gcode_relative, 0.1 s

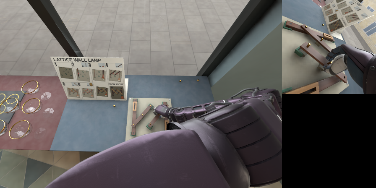R 257 -205 58, 2 0 -100, 89 45 2, 19, tips 13 24 104, 20 56 105, 5 56 105, -8 35 51, -18 34 46. Base. Head -22 63. Camera 108 -27 749, 42 -17 -89, -38 -92 0

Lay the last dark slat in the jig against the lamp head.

G91 G1 X0.0 Y-0.2 Z-1.5 A0.0 B0.0 C0.0 S4.3
